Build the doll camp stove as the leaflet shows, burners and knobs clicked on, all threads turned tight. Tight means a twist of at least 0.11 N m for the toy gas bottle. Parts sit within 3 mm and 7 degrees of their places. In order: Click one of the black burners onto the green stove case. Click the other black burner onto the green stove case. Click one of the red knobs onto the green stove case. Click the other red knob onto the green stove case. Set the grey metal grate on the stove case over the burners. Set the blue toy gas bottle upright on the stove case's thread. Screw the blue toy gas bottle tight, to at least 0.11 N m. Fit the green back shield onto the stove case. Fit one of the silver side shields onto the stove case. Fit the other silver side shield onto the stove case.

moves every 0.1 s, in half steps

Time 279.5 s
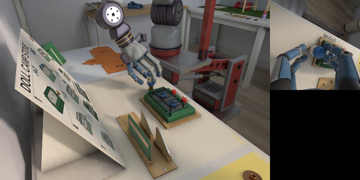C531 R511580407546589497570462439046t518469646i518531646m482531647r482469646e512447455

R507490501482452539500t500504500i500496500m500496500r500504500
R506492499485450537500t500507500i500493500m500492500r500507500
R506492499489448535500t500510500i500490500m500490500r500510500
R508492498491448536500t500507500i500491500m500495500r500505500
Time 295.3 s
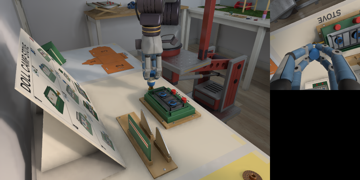C531 R513577407500600500501500400004t519488646i518508646m482505646r482492646e529440463

R500500500500614500500
R500500500498616501500t499507497r500513494
R500498500501616502500
R500498500500616500500
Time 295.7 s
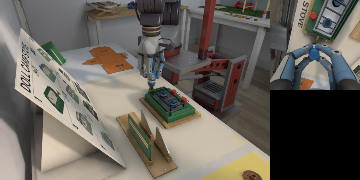C531 R513578408500600500427500432003t519488646i518507646m482504646r482492646e529440463

R500500500500614500500
R500500500498614501500
R501500497501616502500
R501500497501616502500
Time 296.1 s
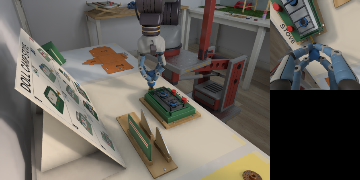C531 R513578408500600500400500508003t519489646i518508646m482505646r482492646e529440463

R501500497500614500500
R501500497498614501500
R501500497498616501500
R501500497500616500500
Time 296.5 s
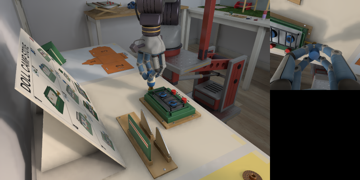C531 R513578408500600500438500578003t519489645i518508646m482505646r482493646e529440463

R500500496500616500500
R500500496501614502500i500488494
R500500496499586503500t500504498i500491495m500491495r500509495
R500500496498550501500t500499499i500500498m500501498r500500498
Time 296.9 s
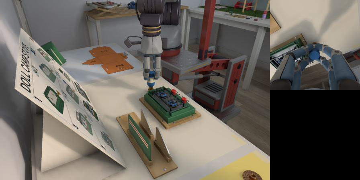C531 R513578408500600500502500600004t519489645i518508646m482505646r482493646e529440463

R499500498500522500500t499495501i500508500m500511500r500491500
R499500498t499493501i500509500m500513500r500489501
Rt499493502i500510501m500514501r500488502
Rt500497501i500506501m500508501
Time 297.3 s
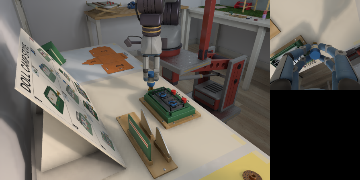C531 R513578408500600500508500600018t518482646i518517646m482516646r482483646e529440463

Ri500502500m500502500r500498500
Rm500499500
R500500500500486500500i500499500
R500500500500444500500r500501500
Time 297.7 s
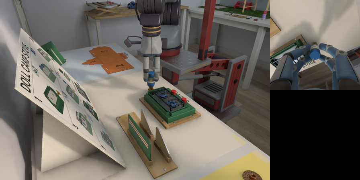C531 R513578408500600500505500600021t518481647i518519646m482519646r482481646e529440463

R500500500499406498500
R500500500499388498500
R500500500500384500500
R500500500500382500500
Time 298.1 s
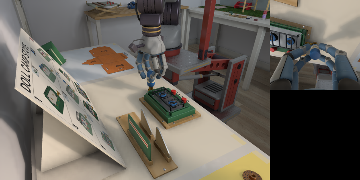C531 R513578408500600500428500570021t518481647i518518647m482518646r482482646e529440463

R500500500499384498500
R500500500499384498500
R500500500500384500500
R500500500500384500500
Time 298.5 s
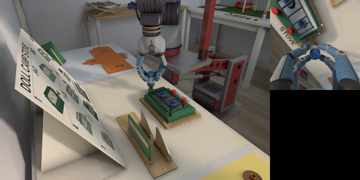C531 R513578408500600500400500504021t518481647i518518647m482518646r482482646e529440463

R500500500500384500500
R500500500500384500500
R500500500500384500500
R500500500502384499500
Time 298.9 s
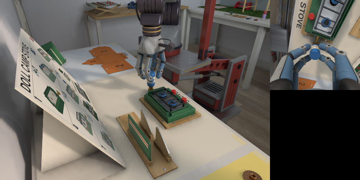C531 R513578408499600500438499422021t518481647i518518647m482518646r482482646e529440463

R500500500502384499500
R500500500499384498500
R500500500499384498500
R500500500500384500500
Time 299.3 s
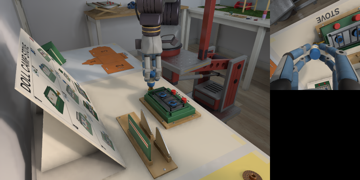C531 R513578408500600500517500401021t518481647i518518647m482518646r482482646e529440463

R500500500500382500500
R500500500500382500500
R500500500502384499500t500503499i500498500m500499500r500502500
R500500500502384499500t500506499i500495500m500496500r500505500
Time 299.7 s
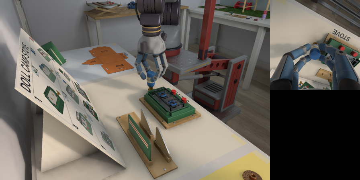C531 R513578408500600500585500447019t518483646i518517647m482518646r482483646e529440463

R500500500500398500500t500505500
R500500500500440500500t500504500i500495500m500496500r500505500
R500500500500478500500t500504500i500495500m500496500r500505500
Rt500505500i500495500m500496500r500505500
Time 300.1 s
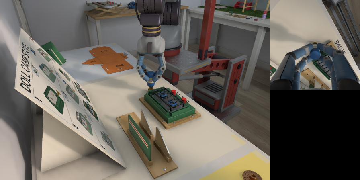C531 R513578408500600500598500482008t518488646i518512647m482513646r482488647e529440463

Rt500499500i500495500m500496500r500505500
Ri500500499m500496500r500500499
Rt500503499i500496498m500497499r500504498
R500500500500514500500t500508498i500491496m500493497r500509496
R500500500500554500500t500509497i500489496m500492496r500511496
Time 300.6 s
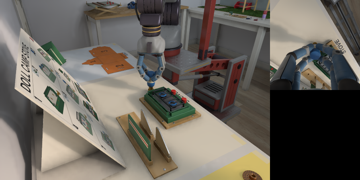C531 R513578408500600500597500474003t519491646i518510646m482510646r482491646e529440463

R500500500500594500500
R500500500500610500500
R500500500500612500500t500506498i500490496m500492497r500509496
R500500500501614502500t500507497i500489495m500491496r500510495
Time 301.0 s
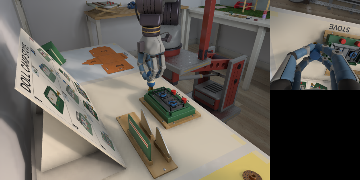C531 R513578408500600500559500419001t519492646i518508646m482510646r482492646e529440463

R500498500501614502500t499508497i500488495m500489496r500512495
R500498500498614501500t499507497
R500498500498614501500
R500500500500614500500
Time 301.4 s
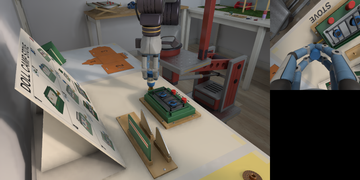C531 R513578408500600500471500404000t519493646i518508646m482508645r482493646e529440463

R499500498500614500500
R499500498500614500500
R500500500501612502500
R500500500501612502500
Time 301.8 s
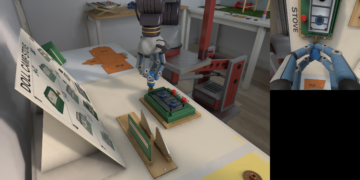C531 R513578408500600500411500455000t519493646i518508646m482508645r482493646e529440463

R500500500500608500500
R500500500500596500500
R500498500500578500500
R500498500501562502500t499505498i500492496m500494497r500508496
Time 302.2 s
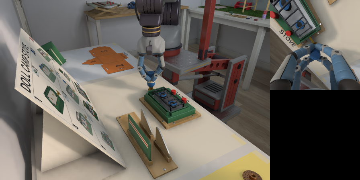C531 R513578408500600500401500512000t519493646i518508646m482508645r482493646e529440463

R500500500501550502500t499504498i500492497m500495497r500507497
R500500500500542500500
R500500500500536500500
R500500500500530500500
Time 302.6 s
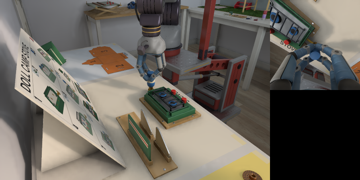C531 R513578408500600500411500546000t519492646i518508646m482509645r482493646e529440463

R500500500500528500500
R500498500500526500500
R500498500500526500500
R500500500500526500500
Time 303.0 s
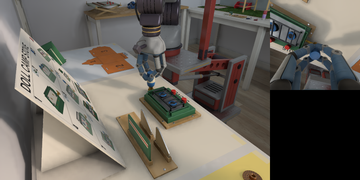C531 R513578408500600500421500562000t519492646i518508646m482509645r482493646e529440463

R500500500500526500500
R500500500500526500500
R500498500500526500500
R500500500500526500500
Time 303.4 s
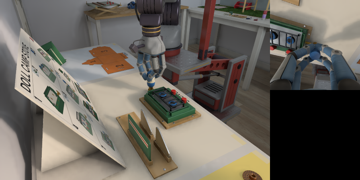C531 R513578408500600500433500574000t519492646i518508646m482509645r482493646e529440463

R500500500500526500500
R500500500500526500500
R500498500500526500500t500506498i500491496m500492497r500509496
R500498500500528500500t500507497i500489495m500490496r500510495
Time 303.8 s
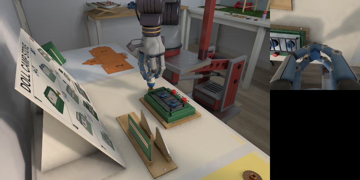C531 R513578408500600499450501586000t519492646i518507646m482509645r482493646e529440463

R500500500500526500500t500508497i500488495r500511495
R500500500502518499500m500490496
R500500500502512499500
R500498500500510500500t499508497m500490496
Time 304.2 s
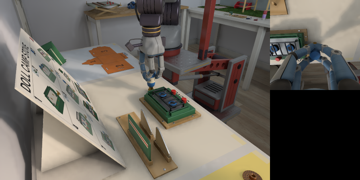C531 R513578408500600500461500592000t519493646i518507646m482508645r482493646e529440463

R500498500500510500500
R500500500500510500500
R499500498500510500500
R499500498500510500500
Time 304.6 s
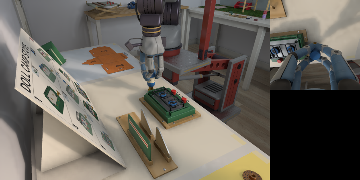C531 R513578408500600500466500594000t519493646i518507646m482508645r482494646e529440463

R500500500500498500500
hold
Rt499508496i500487494m500490496r500512495
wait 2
R500500500500504500500
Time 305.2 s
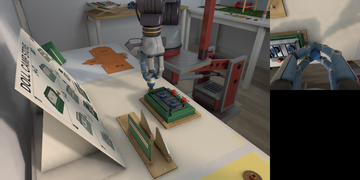C531 R513578408500600500465500594000t519493646i518507646m482507645r482493646e529440463

R500500500500508500500
R500500500500510500500
hold
R500500500500504500500
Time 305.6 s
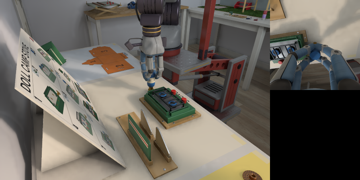C531 R513578408500600500470500595000t519493646i518507646m482508645r482494646e529440463

hold
hold
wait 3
R499500503
hold
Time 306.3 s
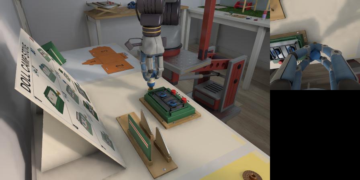C531 R513578408500600500470500595000t519493646i518507646m482507645r482494646e529440463

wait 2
R500498500t499507497i500489495m500491496r500510495
R500498500500500500500t499500499i500498498m500499499r500501498
Rt499492500i500508500m500507501r500492500
Rt499490500i500511500m500510501r500488500
Rt499489501i500512501m500511501r500487501
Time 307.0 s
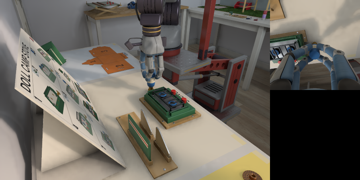C531 R513578408500600500470500595013t519485646i518514646m482514646r482486646e529440463

Rt499492501i500509501r500489502
Rt500498501i500503501m500503501r500496501
Rt500501500r500500501
R500498500i500499500m500499500r500502500
R500486500
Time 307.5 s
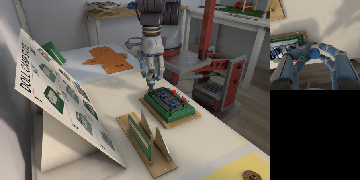C531 R513578408500600500470500595022t518481647i518519647m482519647r482480647e529440463

R499468498500496500500t500502500i500497500m500497500r500503500
R498444488500474500500t500503499i500496499m500496499r500504499
R495430469500450500500t500506498i500491497m500491497r500509497
R489444431502434499500t500501499i500498499m500498499r500502499
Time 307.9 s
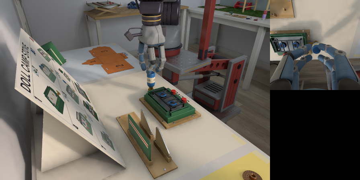C531 R512567405500600499454500589014t518485646i518515646m482514646r482485646e531438469

R483470396502426499500t500499501i500501501m500502501r500499501
R478492379502426499500
R479498376499428498500r500498501
R478502374499428498500
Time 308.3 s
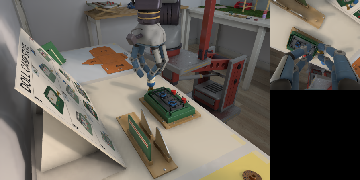C531 R509563382500600501415500553016t518484647i518515647m482516647r482485647e528444454

R480500373499428498500
R480502373498428501500
R480504373498428501500
R479510376499428498500
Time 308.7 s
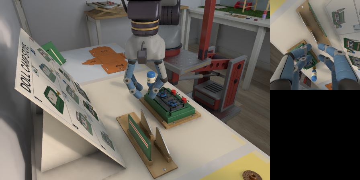C531 R505563355500600501400500504016t518484647i518516647m482516647r482484647e525456436

R480518382499428498500
R485532409497440499500
R490542442497454499500
R494530471498474501500
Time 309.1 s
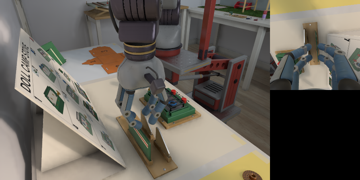C531 R501569336501600501408501461016t518484647i518516647m482516647r482484647e522471421

hold
hold
hold
R498520501
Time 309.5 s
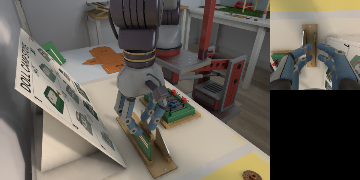C531 R501571335500600500409500457016t518484647i518516647m482516647r482484647e522472420

R498540501t500502500i500498500m500498500r500502500
R498548501t500505500i500495500m500495500r500505500
R498536501t500505500i500494500r500505500
R498520501t500505500i500494500m500495500r500505500
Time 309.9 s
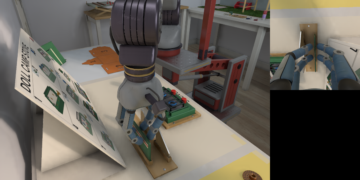C531 R501578335500600500409500458010t518487647i518513647m482513647r482487647e521475417

Rt500505500i500494500m500495500r500506500
R500500500t500505500i500494500m500495500r500505500
Rt500505500m500495500r500506500
Rt500502499i500496498m500497499r500504498
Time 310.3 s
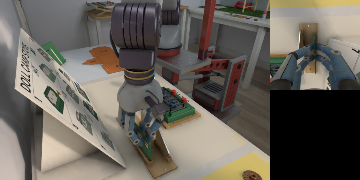C531 R501579335500600500409500458000t518492647i518508648m482508647r482492648e521475417

Rt500506497i500490495m500492496r500509496
Rt500509495i500484492m500486493r500514493
Rt500510494i500484491m500485492r500515492
Rt500510495i500484492m500486493
R499490498
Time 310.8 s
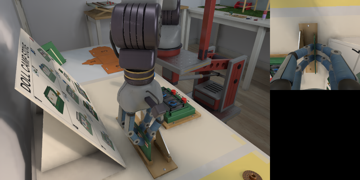C531 R501580335500600500409500458000t518493646i518507646m482507646r482493647e521476417

R499480498i500485493
R500472500
R502466504
R507450519
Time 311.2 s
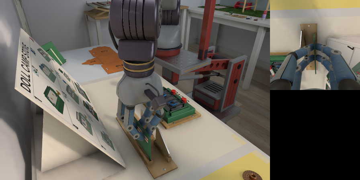C531 R501575335500600500409500458000t518493646i518507646m482507646r482493646e521473419

R515434537
R523424558
R529428573
R536460587
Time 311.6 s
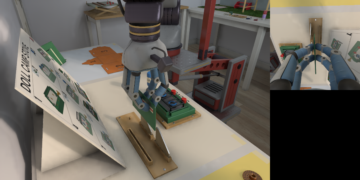C531 R505560346500600500409500458000t518493646i518507646m482507646r482493646e525460431

R540500599
R542530602
R539540597
R530542575
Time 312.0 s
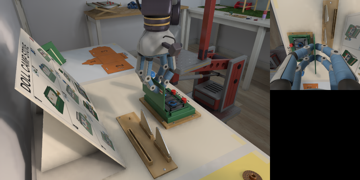C531 R513564367500600500409500458000t518493646i518507646m482507646r482493646e529449444

R522534552
R511520526
hold
R500502500
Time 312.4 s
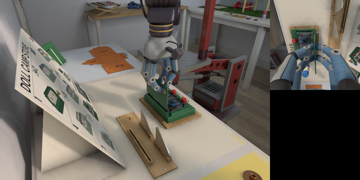C531 R516569374500600500409500458000t518493646i518507646m482507646r482493646e530448447

R500500500
hold
R500502500500502500500
R502508499
R502510499
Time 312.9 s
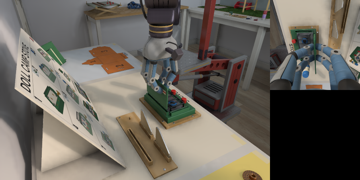C531 R516569374500600500409500458000t518493646i518507646m482507646r482493646e530448446

R502510499
R500510500
R500510500
R500510500
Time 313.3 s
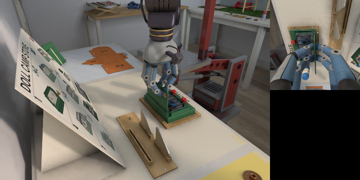C531 R516571373500600500409500458000t518493646i518507646m482507646r482493646e530449445

R500512500
R500512500
R500512500
R500508500
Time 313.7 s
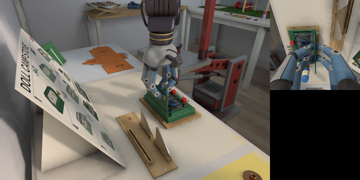C531 R516574373500600500409500459000t518493646i518507646m482507646r482493646e530450444

hold
R500500500
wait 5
Rt500508497i500488495m500489495r500511495
R500502500t500503499i500495498m500496498r500504498
Rt500499500i500501500m500501500r500499500
hold
Ri500501500m500501500
Rt500499500r500499500
Rt500497500i500502500m500502500r500498500
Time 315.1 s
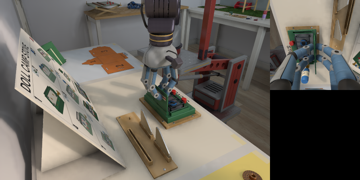C531 R516574373500600500409500459002t518491647i518509647m482509646r482491647e530450443

Rt500493500i500507500m500506500r500493500
Rt500495500r500494500
Ri500505500
hold
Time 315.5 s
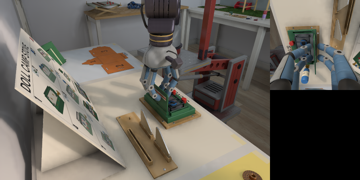C531 R516575373500600500409500459014t518485647i518515647m482514646r482485647e530450443

hold
hold
R500490500t500499500i500501500m500501500r500499500
R501474497
